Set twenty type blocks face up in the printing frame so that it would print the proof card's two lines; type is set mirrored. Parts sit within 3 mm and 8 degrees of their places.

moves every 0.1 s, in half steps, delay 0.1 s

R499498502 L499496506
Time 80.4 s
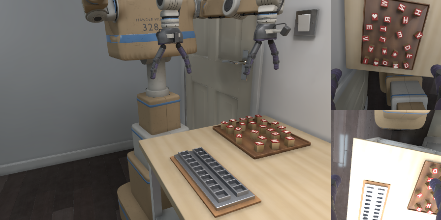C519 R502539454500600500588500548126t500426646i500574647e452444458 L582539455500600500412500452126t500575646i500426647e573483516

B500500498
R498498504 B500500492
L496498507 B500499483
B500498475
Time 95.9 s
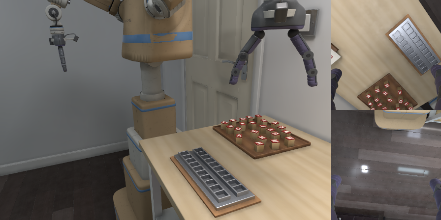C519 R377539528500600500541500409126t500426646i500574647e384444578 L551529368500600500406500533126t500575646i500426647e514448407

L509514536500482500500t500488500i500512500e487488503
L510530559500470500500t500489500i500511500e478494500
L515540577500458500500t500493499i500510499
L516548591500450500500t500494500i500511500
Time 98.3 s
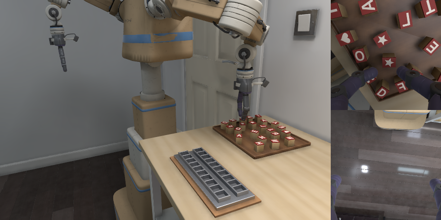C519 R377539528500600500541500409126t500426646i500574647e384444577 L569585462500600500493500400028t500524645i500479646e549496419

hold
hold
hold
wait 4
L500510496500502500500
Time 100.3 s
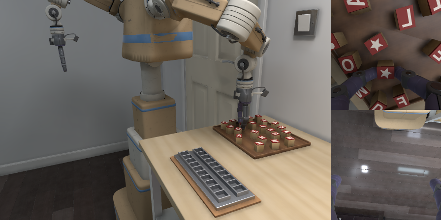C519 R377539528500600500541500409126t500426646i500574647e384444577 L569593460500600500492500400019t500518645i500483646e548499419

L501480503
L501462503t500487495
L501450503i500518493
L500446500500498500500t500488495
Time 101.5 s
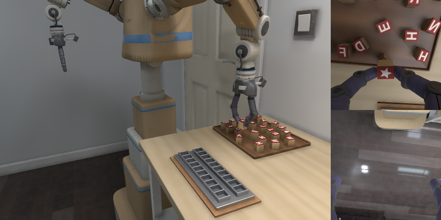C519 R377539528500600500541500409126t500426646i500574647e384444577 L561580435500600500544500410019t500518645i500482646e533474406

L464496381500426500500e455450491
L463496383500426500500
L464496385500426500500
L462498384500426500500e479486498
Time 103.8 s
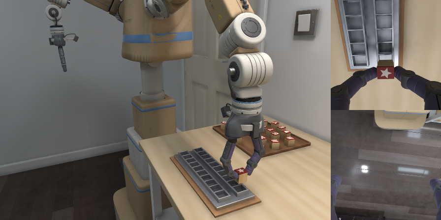C519 R377539528500600500541500409126t500426646i500574647e384444578 L538583365500600500594500534019t500518645i500482646e524469403

L501522503
L501520503
L500520504
L502518505t500493498i500512496
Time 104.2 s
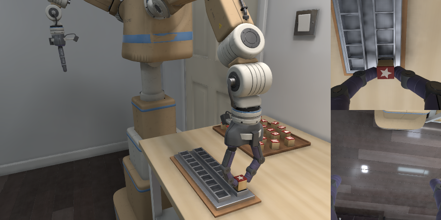C519 R377539528500600500541500409126t500426646i500574647e384444578 L538588365500600500594500535019t500518645i500482646e526473403

L501510503t500498499i500504499
L501504503t500501500i500499500
Lt500503500i500497500
Lt500504500i500495500
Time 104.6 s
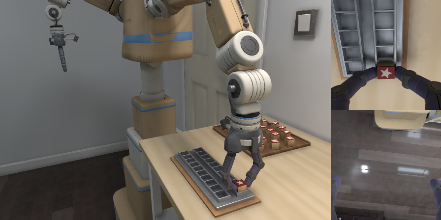C519 R377539528500600500541500409126t500426646i500574647e384444578 L538591365500600500594500535022t500519646i500481646e527477404

hold
hold
L503484504t500502500i500498500
L503472504
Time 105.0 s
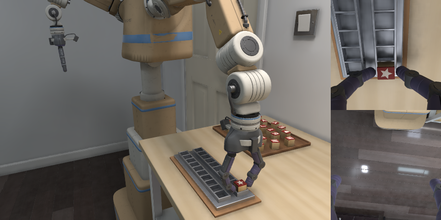C519 R377539528500600500541500409126t500426646i500574647e384444578 L538591365500600500594500535030t500523646i500477646e527477404

L501462503
L501458507i500501500
L510466521500502500500t500496499i500506498
L522476540500504500500t500501500i500500501
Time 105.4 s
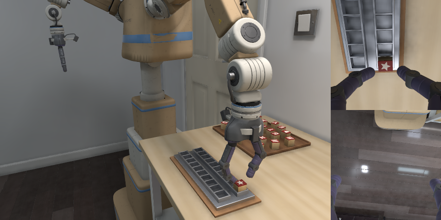C519 R377539528500600500541500409126t500426646i500574647e384444578 L539584366500600500594500535031t500524646i500477646e524471403

L542486568500506500500t500497499i500504499
L554490592500510500500t500501501i500498501
L562494608502512501500
L565498614502512501500
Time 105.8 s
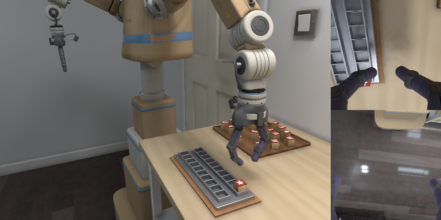C519 R377539528500600500541500409126t500426646i500574647e384444578 L547582381500600500596500529028t500523645i500479646e524464404

L565504614500510500500
L564508613500510500500
L565514611500512500500
L560518602500510500500
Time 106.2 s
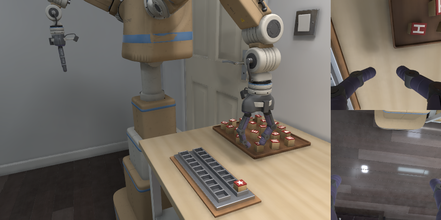C519 R377539528500600500541500409126t500426646i500574647e384444578 L561583404500600500598500522030t500524646i500478647e527467405

L545516579500508500500
L530512556
L515504528500502500500
hold
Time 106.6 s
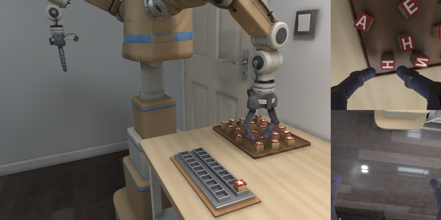C519 R377539528500600500541500409126t500426646i500574647e384444578 L570587419500600500599500517030t500524646i500478647e534476406

hold
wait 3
L500498500
hold
hold
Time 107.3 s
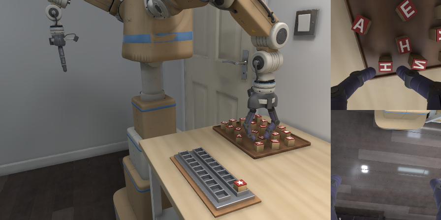C519 R377539528500600500541500409126t500426646i500574647e384444578 L570587419500600500599500516030t500524646i500478647e534477407

L501498503
hold
L501500503
L501510503500502500500
L502522501500504500500
L502526501
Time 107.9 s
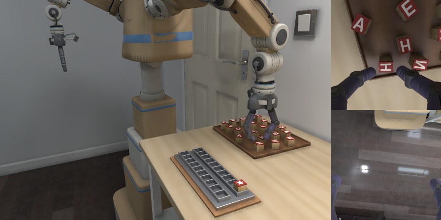C519 R377539528500600500541500409126t500426646i500574647e384444578 L570588419500600500599500516030t500524646i500478647e535478407

L499524502t500495500i500505500
L499514502
L501506503t500495500i500505500
Lt500496499i500505499
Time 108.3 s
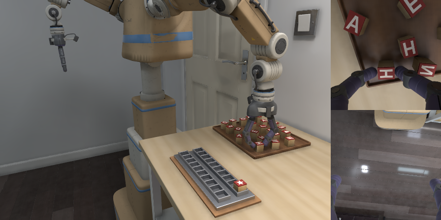C519 R377539528500600500541500409126t500426646i500574647e384444578 L570593419500600500599500515023t500520646i500480647e536481408

Lt500492497i500512496
Lt500490496i500516494
Lt500491497i500514495
L501494503
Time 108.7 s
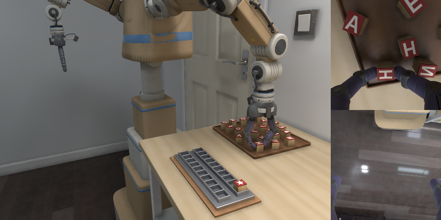C519 R377539528500600500541500409126t500426646i500574647e384444578 L570594418500600500599500515019t500518646i500482646e536481408

L501480503i500513495
L501462503i500512496
L500448504t500492498
L500446500i500511496
